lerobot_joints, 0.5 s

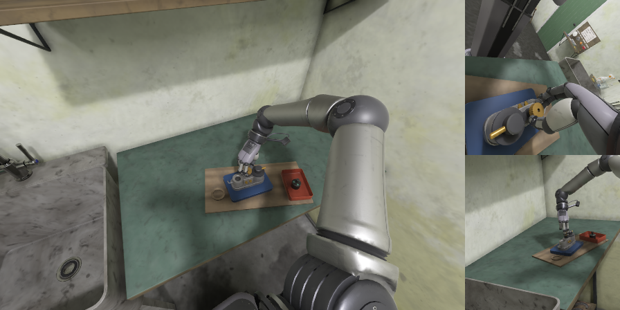R joints 125 49 15 78 -14 -70 -124, 451 -297 103, 0 -1 -100, -29 96 -1, 20, tips 12 22 104, 20 55 105, 6 56 105, -8 34 51. Torso joints 775. Base. Head -30 48. Camera 119 -41 646, 58 -33 -74, -50 -87 0
{"j1.pos": 125.4, "j2.pos": 48.6, "j3.pos": 14.9, "j4.pos": 78.1, "j5.pos": -13.6, "j6.pos": -70.4, "j7.pos": -124.1, "grip.pos": 25, "thumb_x.pos": 12.1, "thumb_y.pos": 22.3, "thumb_z.pos": 104.0, "index_x.pos": 20.3, "index_y.pos": 55.1, "index_z.pos": 105.4, "middle_x.pos": 5.7, "middle_y.pos": 55.5, "middle_z.pos": 105.0, "ring_x.pos": -8.2, "ring_y.pos": 34.2, "ring_z.pos": 50.9, "t1.pos": 775.4, "forward.pos": 0.0, "left.pos": 0.0, "turn_left.pos": 0.0, "pan.pos": -30.0, "tilt.pos": 48.1}

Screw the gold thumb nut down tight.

{"j1.pos": 153.7, "j2.pos": 49.6, "j3.pos": -12.8, "j4.pos": 112.1, "j5.pos": 3.3, "j6.pos": -10.9, "j7.pos": -77.3, "grip.pos": 7, "thumb_x.pos": 14.4, "thumb_y.pos": 37.8, "thumb_z.pos": 99.4, "index_x.pos": 19.1, "index_y.pos": 46.1, "index_z.pos": 102.3, "middle_x.pos": 5.1, "middle_y.pos": 46.9, "middle_z.pos": 102.0, "ring_x.pos": -8.2, "ring_y.pos": 34.7, "ring_z.pos": 48.3, "t1.pos": 774.3, "forward.pos": -0.1, "left.pos": -0.1, "turn_left.pos": 0.0, "pan.pos": -29.9, "tilt.pos": 48.1}
